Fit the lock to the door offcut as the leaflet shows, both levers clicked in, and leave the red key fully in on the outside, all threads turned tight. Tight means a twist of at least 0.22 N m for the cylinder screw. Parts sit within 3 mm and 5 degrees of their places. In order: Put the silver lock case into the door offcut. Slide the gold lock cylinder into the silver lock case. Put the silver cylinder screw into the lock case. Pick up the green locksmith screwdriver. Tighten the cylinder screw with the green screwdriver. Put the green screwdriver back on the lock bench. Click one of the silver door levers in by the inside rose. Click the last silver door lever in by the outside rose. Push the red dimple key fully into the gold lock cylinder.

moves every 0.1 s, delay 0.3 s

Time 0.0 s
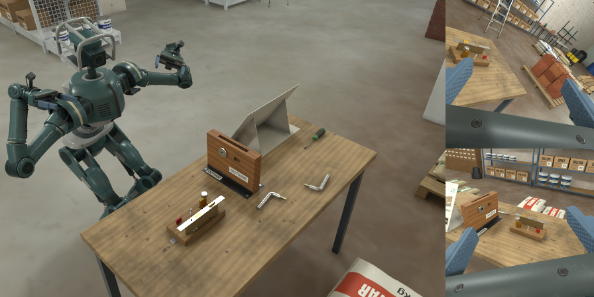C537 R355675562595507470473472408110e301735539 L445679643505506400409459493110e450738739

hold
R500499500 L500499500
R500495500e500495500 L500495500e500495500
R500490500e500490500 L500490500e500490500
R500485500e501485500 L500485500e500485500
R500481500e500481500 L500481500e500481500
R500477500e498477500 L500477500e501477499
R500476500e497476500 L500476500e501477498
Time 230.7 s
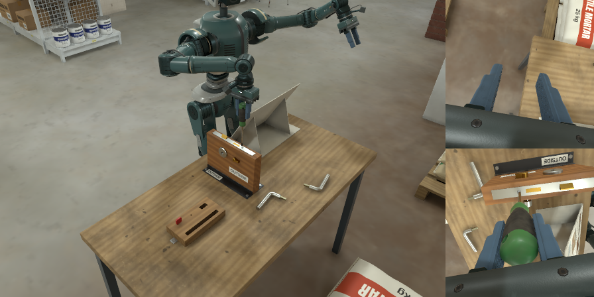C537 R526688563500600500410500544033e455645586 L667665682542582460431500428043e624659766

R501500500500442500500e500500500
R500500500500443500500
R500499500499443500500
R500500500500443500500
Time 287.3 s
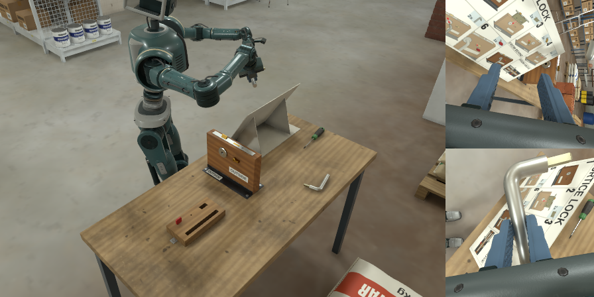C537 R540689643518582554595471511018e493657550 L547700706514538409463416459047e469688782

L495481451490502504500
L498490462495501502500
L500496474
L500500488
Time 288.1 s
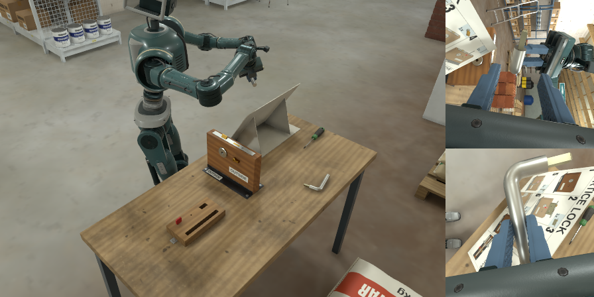C537 R540690645518582554595471512018e493657550 L543685674505510401473404489047e480695771

L500502491499499500500
L500503482499499499500
L499504475499499499500
L500504473499499499500
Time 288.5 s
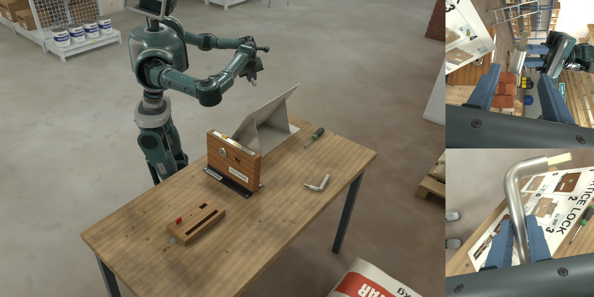C537 R540689645518582554595471512018e493657550 L543685673505510401473404489047e480695770

L500504476
L501502481
L501500489
hold
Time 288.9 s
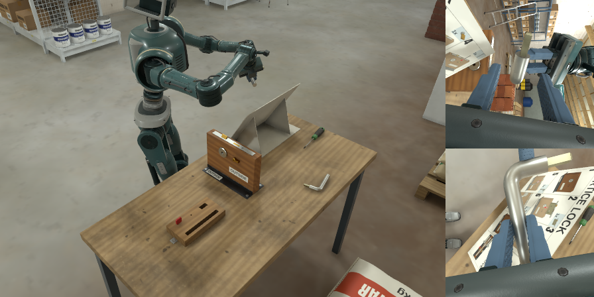C537 R540689645518582554595471512018e493657550 L543687662506508401472405490047e484698765

hold
hold
hold
hold
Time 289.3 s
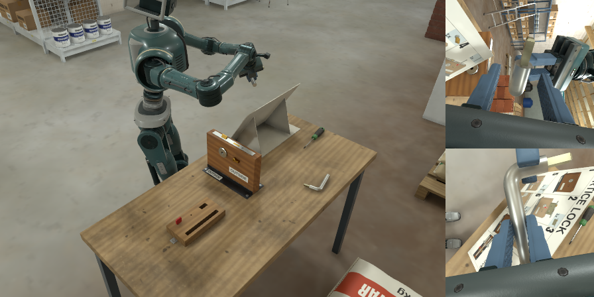C537 R540689645518582554595471512018e493657550 L543687659506508401472405490047e485698764

L500501501
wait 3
L500500500501500500500
L500499500503500500460
L500499500502500500460
L499500500501500500460
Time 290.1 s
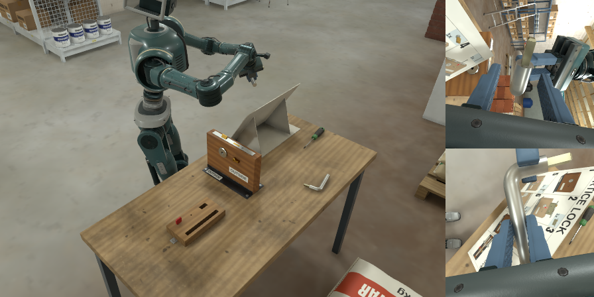C537 R540689645518582554595471512018e493657550 L543687659506508401472405490047e485698764

L500500501500500500463
hold
L500500500
hold
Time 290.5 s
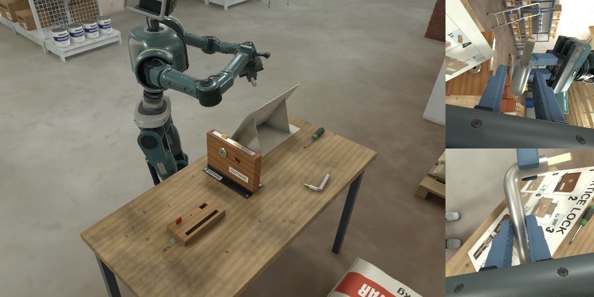C537 R540689645518582554595471512018e493657550 L543687659506511401472405488023e486696764

hold
R500500500500500500518
hold
hold
hold
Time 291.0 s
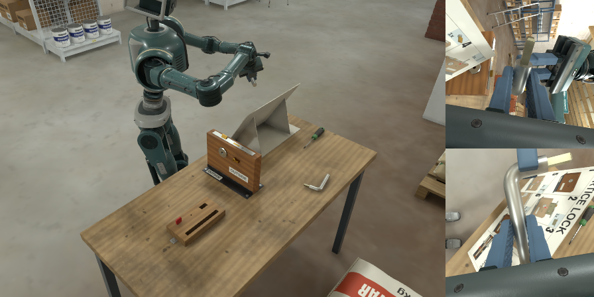C537 R540689645518582554595471512018e493657550 L543687659506511401472405488018e486697764

hold
hold
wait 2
R497488492 L499496510504500501500
R494476484 L498492522509500501500
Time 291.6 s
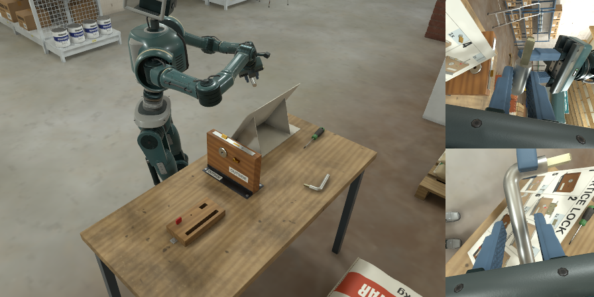C537 R540689645518582554595471512036e493657550 L543687659506511401472405488018e486696764

R494468477 L495488533514500501500
R496466471500502500500 L492485540517500503500
R504468459502508502500 L491483547520500504500
R512473449503515503500 L491481551522500504500
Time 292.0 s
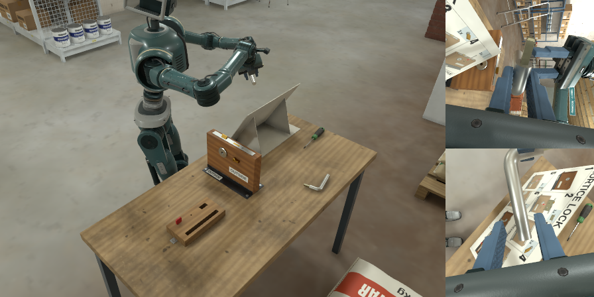C537 R538681639518582554595471512036e490654547 L542684667506523403473407476018e485689771

R519482446503521505500e474495482 L491481552522501504500
R522489449504526506500 L491481551521501504500
R523494453505528506500 L492483547519500503500
R522497456505529505500 L493485539516500502500
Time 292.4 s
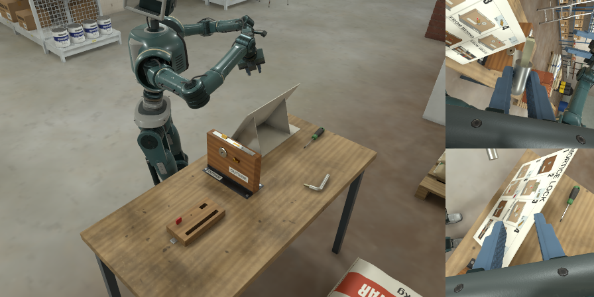C537 R542669619526581553596475492036e479652539 L539677688504553415478418447018e480672780

R522498457504528505500 L495489528512501502500
R522498457504528506500 L497493518508501502500
R521498456504528506500 L499498508504500501500
R521497455504528505500 L500499502
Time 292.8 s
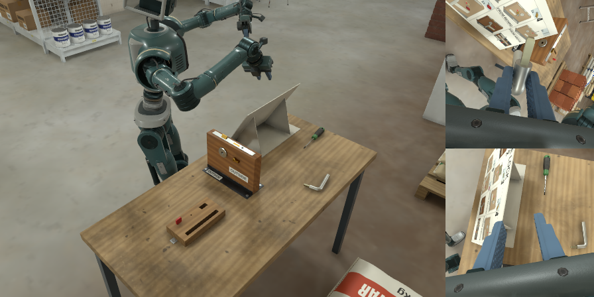C537 R552667599540580545586485451036e473652535 L536670706502572431480432429018e478664782

R519496456504526504500
R517496460504522504500
R513496470502516503500 L500500500
R508496481501510502500
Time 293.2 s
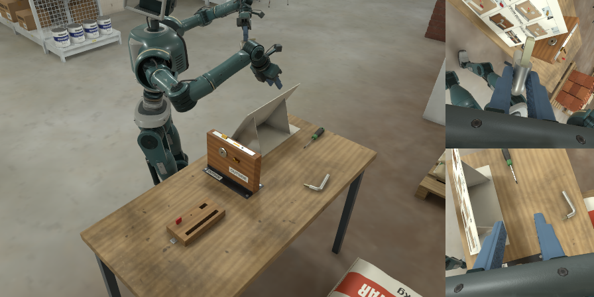C537 R560666580549581532560496420036e471652534 L535670708501575434481435426018e478662782

R504498491
R501500497500502500500
hold
hold
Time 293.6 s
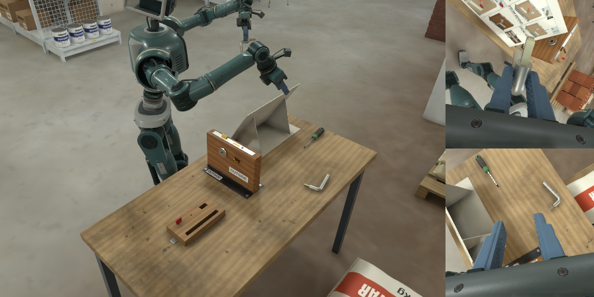C537 R564665571551582526545500411036e472652535 L535670708501575433481435427018e478663782

hold
B500501497
B500503493
B499505488
B498507483
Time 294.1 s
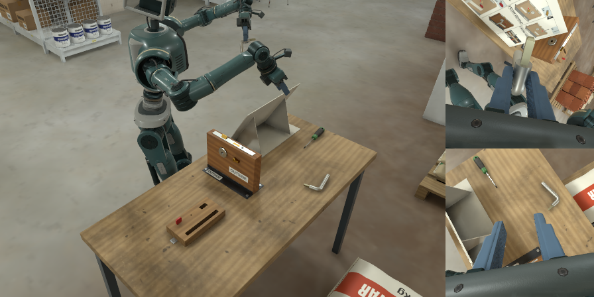C537 R564665571551582525544500410036e471652535 L535670708501575433481435427018e478663782

B498509477
B498510472
B498512468
B497514463
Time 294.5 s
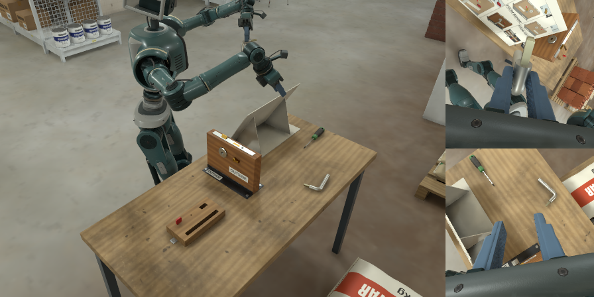C537 R559665567553582523540500408036e464652535 L537670705498575434477435428018e484663782

B497516459
B497518454
B497519450
R500500500 B496521445
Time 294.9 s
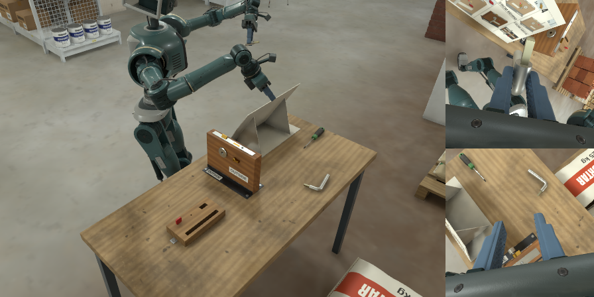C537 R547665558555582517530500404036e449652538 L540670698491575434469435431018e496663781

B496523442
B496524438
B496525434
B496526432
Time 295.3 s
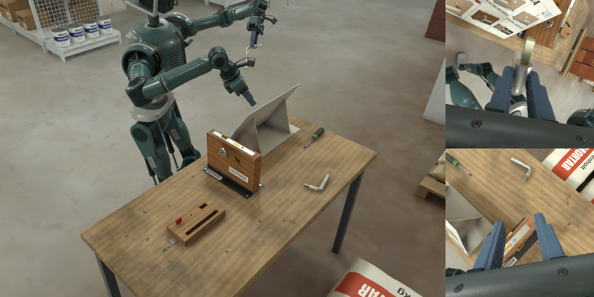C537 R527665549557582508514500401036e428652544 L543670688480575437459435436018e512663776

B496528428
B496529425
B495530424
B495531422
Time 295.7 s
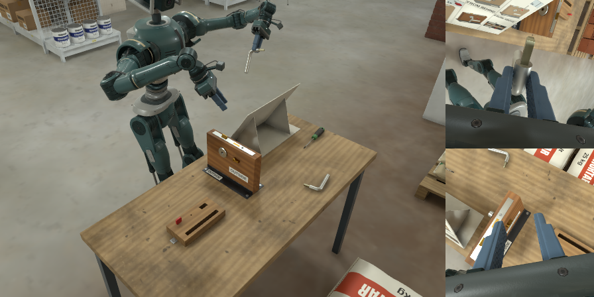C537 R500665541557582496493500400036e402652557 L544670674467575442446435446018e533663767

B495532418
B496532417
B496532416
B496533415
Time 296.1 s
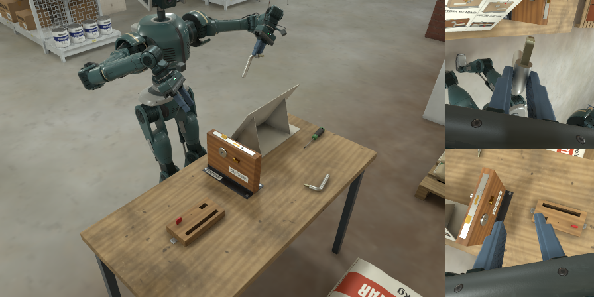C537 R468665540555582482470500405036e376652579 L542670658455575451435435461018e553663751

B495533415
B495533414
B495533413
B495534412
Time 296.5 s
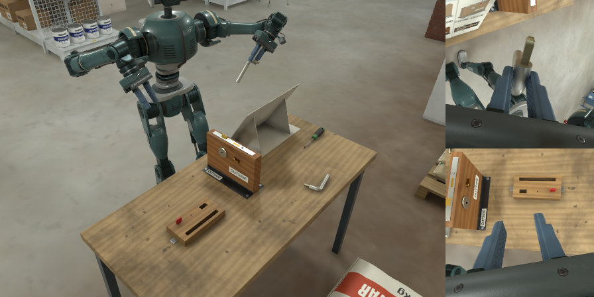C537 R434665547548582469446500416036e355652607 L536670642444575465427435478018e570663729

B495534413
B495534414
B496532417
B496532416
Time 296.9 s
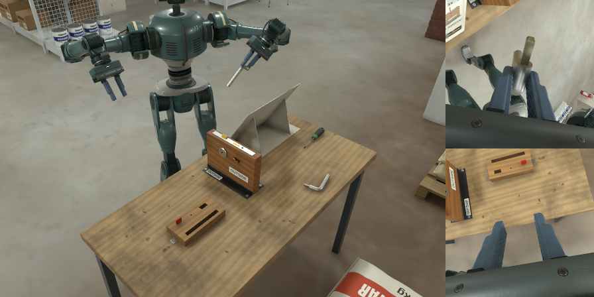C537 R402665563539582457426500433036e342652642 L526670628436575481424435498018e582663703

B496531419
B495531420
B495530422
B495529424
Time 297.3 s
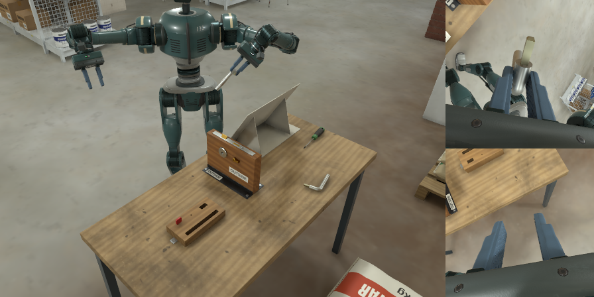C537 R377665585527582449412500453036e338652677 L513670617434575497426435517018e586663676

B496528428
B496528430
B496525435
B496524437
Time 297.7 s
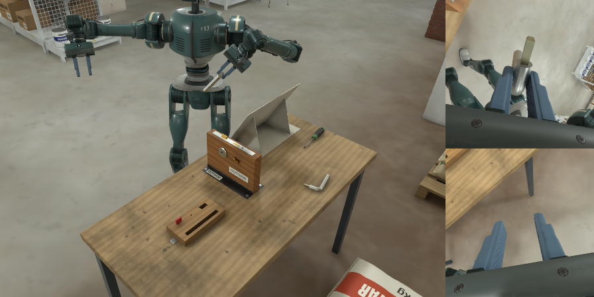C537 R359665611514582444403500475036e342652709 L498670611435575512432435534018e583663652

B496523440
B496522444
B497519449
B497518454
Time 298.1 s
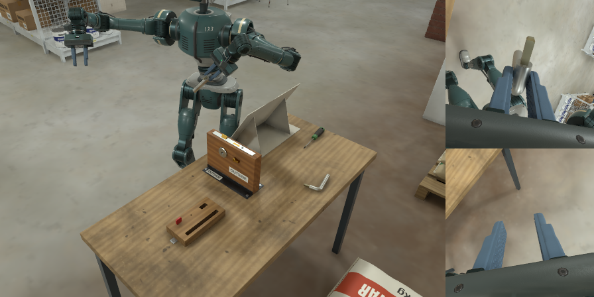C537 R349665635503582443400500494036e352652734 L486670608438575525440435546018e577663632

B497517457
B497515461
B498513466
B498511471
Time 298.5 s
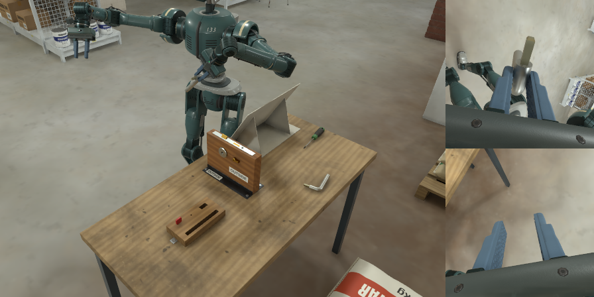C537 R344665653495582443400500508036e361652751 L476670607442575533447435554018e570663618

B498509476
B498507481
B499505487
B499503491
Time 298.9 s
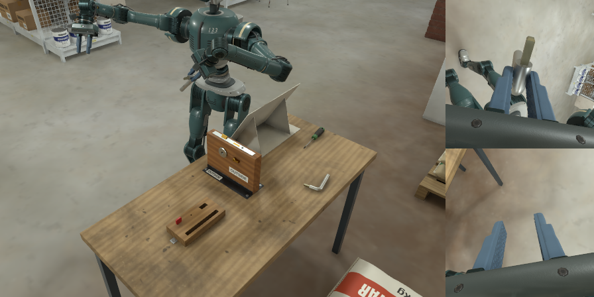C537 R343665666490582444401500517036e369652762 L470670608446575538452435559018e564663610

hold
hold
hold
hold
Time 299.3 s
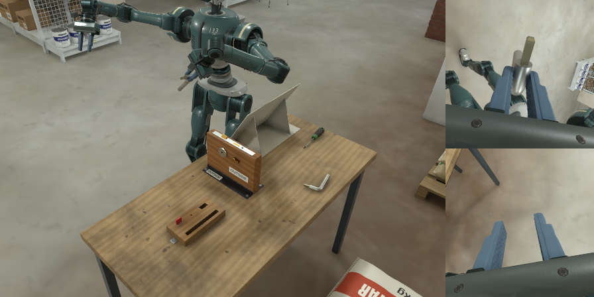C537 R343665670488582444402500520036e372652765 L468670608447575540454435560018e562663607

L509508497499500497500
L519518495497500493500
L530528494496499490500
L539534494496499488500
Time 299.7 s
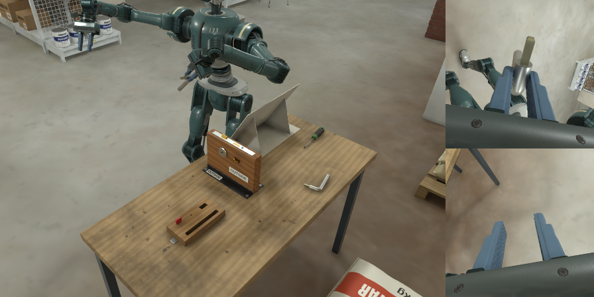C537 R343665670488582444402500520036e371652765 L470671608448576539453436561018e563663608

L546537494495500486500
L547538495494500486500
L546539492493499485500
L545541488492499484500
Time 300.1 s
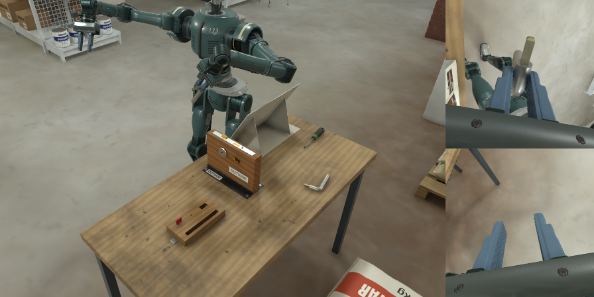C537 R343665670488582444402500520036e371652765 L486685605462586533442450564018e573664612

L540543481491499484500
L534544475490500483500
L526539474491500484500
L520533477493499487500
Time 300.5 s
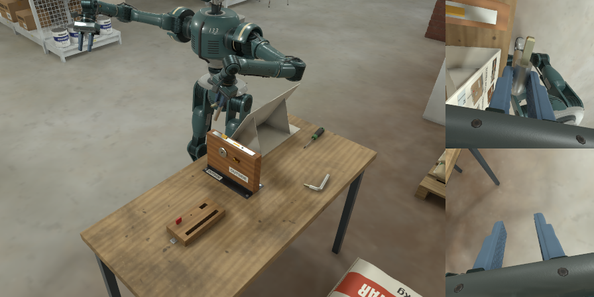C537 R343665670488582444402500520036e371652765 L505703599482596521432472568018e583665617

L515524484495499490500
L511515490496499493500
L505507496
L501502499
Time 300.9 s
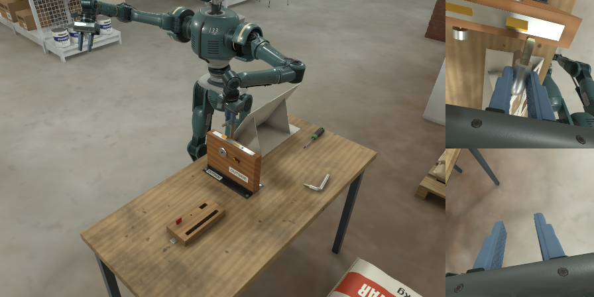C537 R343665670488582444402500520036e371652765 L514718590502599511428494569018e581668617

hold
L500499500
hold
hold
hold
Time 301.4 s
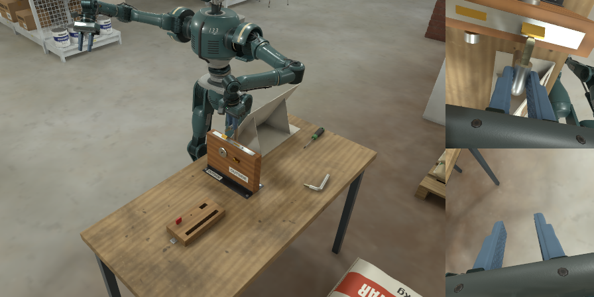C537 R343665670488582444402500520036e371652765 L516720589505599509428497569018e581668617

L500499501
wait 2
L500499500500500499500
hold
L504500502
L513501507499501500500
L518505510498501499500
L516512508498500499500
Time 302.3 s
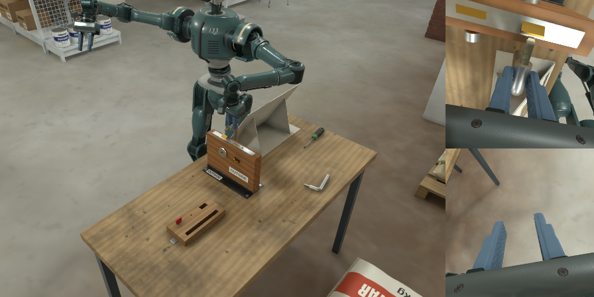C537 R343665670488582444402500520036e371652765 L516720589506599509428498569018e582668617

L511519505499500499500
L506523503
L502525501
L501525500
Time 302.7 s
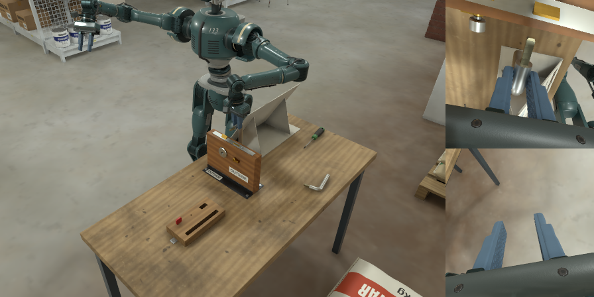C537 R343665670488582444402500520036e371652765 L523724592507600506428501570018e588667621

L501525500
L500525500
L500522500
L500518500
